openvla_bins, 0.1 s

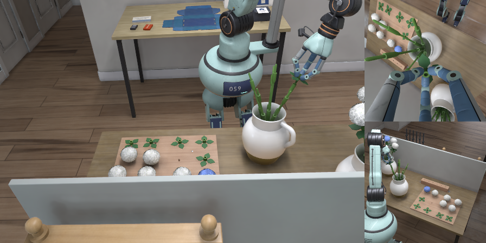R 414 -164 1058, -31 76 57, 95 28 14, 9, tips 0 -12 146, 12 7 146, -10 6 146. Base. Camera 930, -6 -78 -63

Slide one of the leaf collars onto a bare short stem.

127 129 129 128 128 128 0 128 128 128 128 128 128 128 128 128 128 128 128
